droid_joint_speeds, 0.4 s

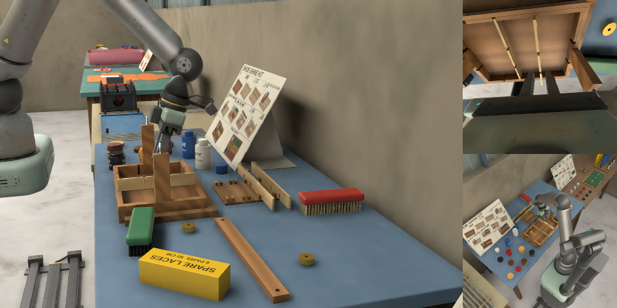R joints 37 30 11 106 -15 63 -18, 408 -237 117, -32 0 -95, 0 -100 -1, 22. Torso joints 518. Base. Camera 290 -1325 441, 25 93 -28, 96 -26 0

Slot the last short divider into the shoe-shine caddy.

[-0.20, 0.34, -0.09, -0.39, -0.13, 0.64, 0.12, 0.80, 0.000, 0.000, 0.000, 0.000]
